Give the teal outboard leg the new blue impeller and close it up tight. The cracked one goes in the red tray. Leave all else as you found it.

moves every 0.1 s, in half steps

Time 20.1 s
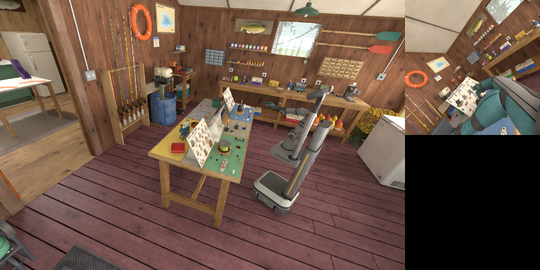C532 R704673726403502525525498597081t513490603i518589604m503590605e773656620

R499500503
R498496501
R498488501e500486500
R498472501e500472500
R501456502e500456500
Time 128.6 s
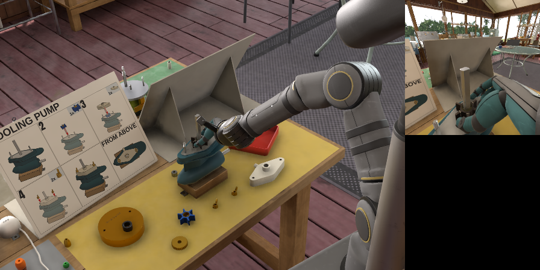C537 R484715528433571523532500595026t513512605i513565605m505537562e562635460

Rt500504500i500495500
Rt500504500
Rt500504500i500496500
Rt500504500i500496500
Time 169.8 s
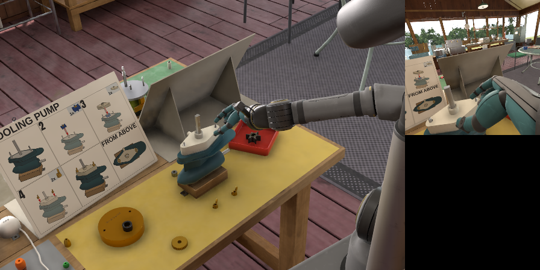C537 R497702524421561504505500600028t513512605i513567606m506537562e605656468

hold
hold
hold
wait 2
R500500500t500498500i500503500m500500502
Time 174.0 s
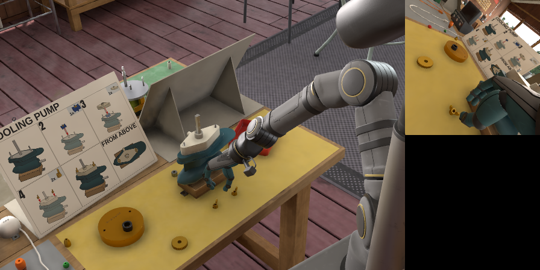C537 R495735501496600497405497530024t513521604i517557605m504558605e571637463

R487520498508482488500m500501501
hold
hold
hold
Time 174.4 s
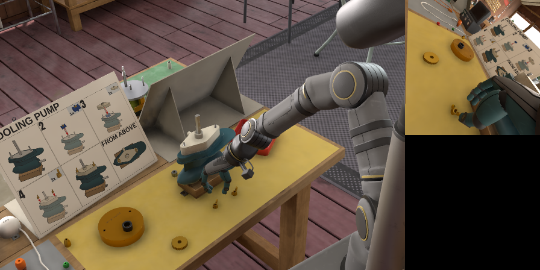C537 R494737501500600500403500524026t513520605i518558605m504559606e566638463

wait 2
R499506502500504500500t500501500i500499501m500499500
R497516501500508500500t500502500m500498500
R495532502500516500500t500505499i500499500m500498499
R494546504500522500500t500501500i500499500
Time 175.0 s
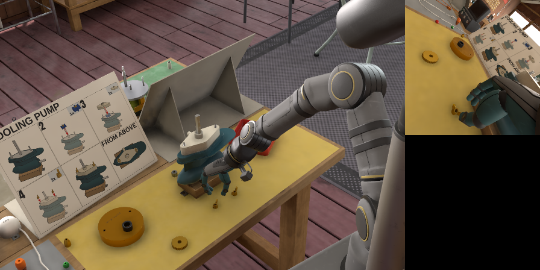C537 R493739501500600500404500527023t513522605i518557606m504557606e565638464

R491554505500526500500
R493558505500524500500
R494548504502518501500
R496538503502512501500
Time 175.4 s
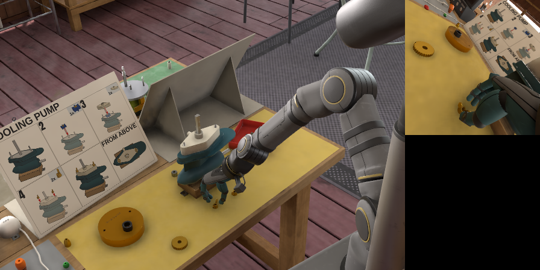C537 R492748501500600500408500539022t513522605i518557606m504556605e563643467

R499526502
R499516502
hold
hold
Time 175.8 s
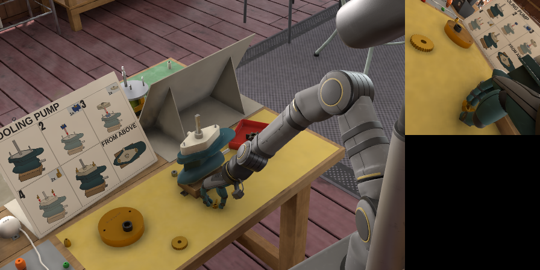C537 R492751502500600500409500542022t513522605i518557606m504556605e562646469

hold
Rt500505500i500494500m500496501
hold
Rt500505500i500493500m500495501
Rt500505500i500493500m500494500
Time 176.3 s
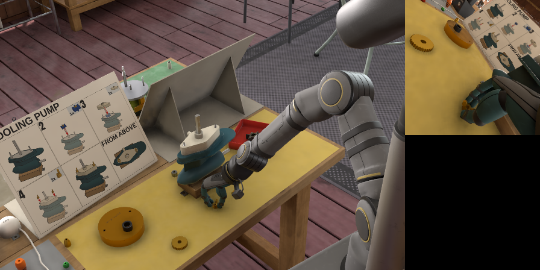C537 R491751502500600500409500542014t513526605i518552606m504553606e562646469

Rt500505500i500493500m500494500
Rt500505499i500492499m500494499
Rt500500499i500497499m500494500
Rt500503499i500495498m500499499
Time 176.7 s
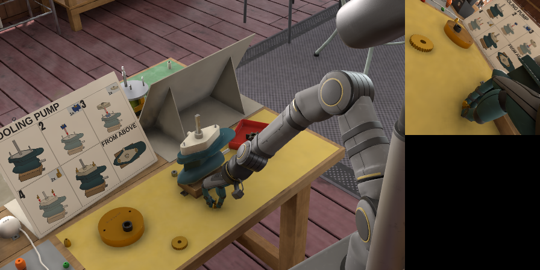C537 R491751502500600500409500542007t512528605i518548606m504547606e562646469

R503502499t501508498i499494498m500499499
Rt501513497i499492498m500499499
Rm500498499
Rt501510497
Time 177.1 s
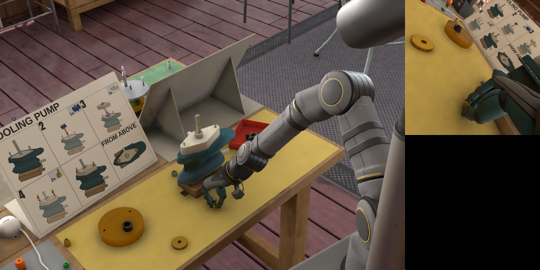C537 R492751501500600500409500542006t512529605i518547606m504547606e562645469

Ri499492497m500496498
hold
hold
R502494501
R502484501
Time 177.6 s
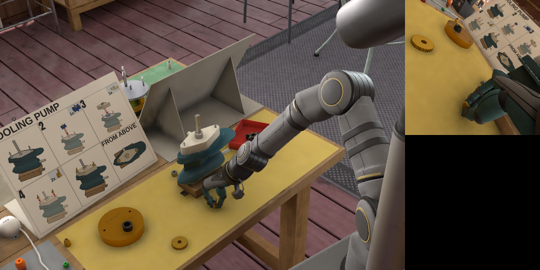C537 R492751501500600500409500542005t512529605i518546606m503547605e562645469

R500466500
R499446502
R500424500
R500406500
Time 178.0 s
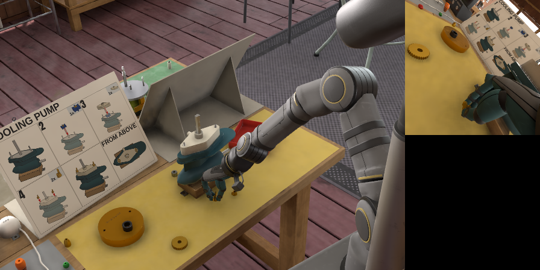C537 R492743502500600500409500542005t512529605i518546606m503547605e562640465

R498388499e487430422
R496378500
R489374504
R481372511500498500500
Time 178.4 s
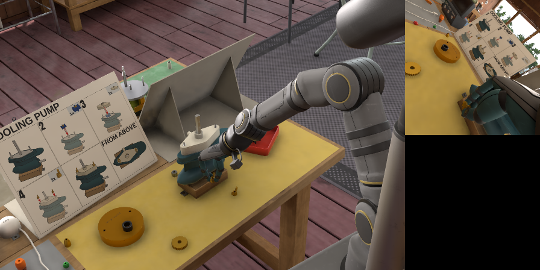C537 R491725502500600500409500542005t512529605i518546606m503547605e560630453

R472378524
R463388535
R450408551500498500500
R441432562
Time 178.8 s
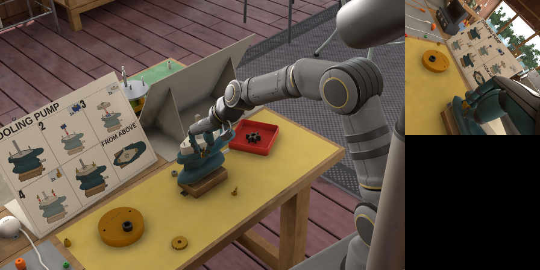C537 R485708507500600500409500541005t512529605i518546606m503547605e558627446

R438458568
R441480567
R451494554
R465500541
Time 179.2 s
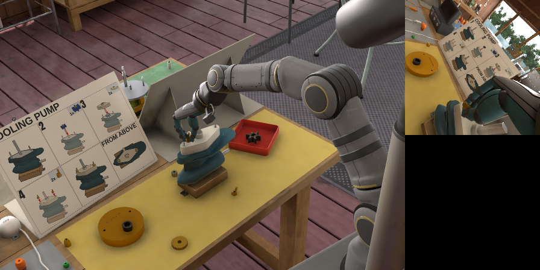C537 R476704517500600500408500540005t512529605i518546606m503547605e551633452

R479502525
hold
hold
hold
hold
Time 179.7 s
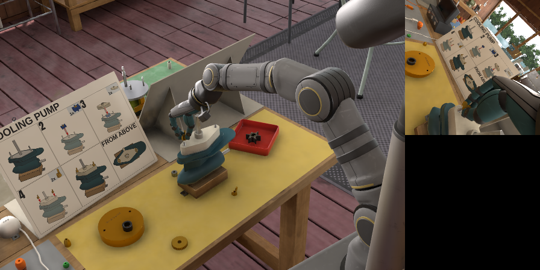C537 R474705519500600501409500540005t512529605i518546606m503547605e549636454

hold
R500500500497500501500
R500502500495498502500
R499504502492498503500
R499506502492500503500
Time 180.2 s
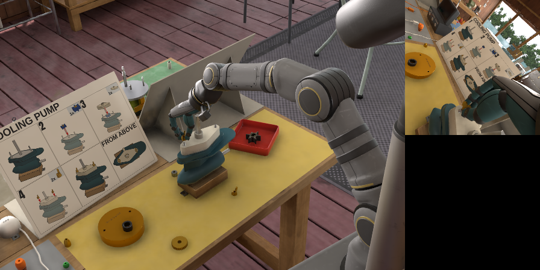C537 R473705519499600498408500540005t512529605i518546606m503547605e549637455

R499510502492500503500
R500512500
R500514500
R500514500500500500500
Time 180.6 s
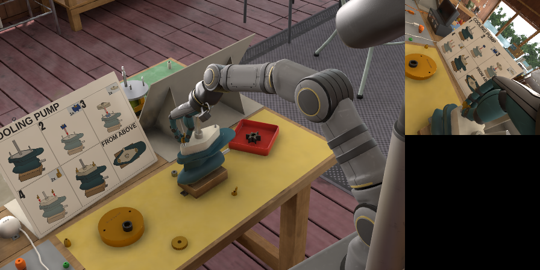C537 R473707519498600495408500540005t512529605i518546606m503547605e549638457

R502516501
R502514501
R502510501
hold
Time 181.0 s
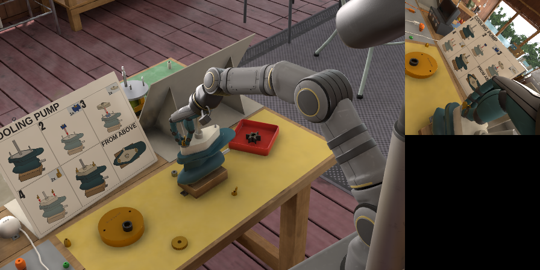C537 R473709519498600495408500540006t512528605i517546606m503546605e548639457

Ri500493498m500498499
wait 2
Rt501505499i499497499m500499500
R497500501t500499500i499500500m500499500
R489494499505500498500i499501500m500501500
R477492497508500497500t500499500i500502500m500502500
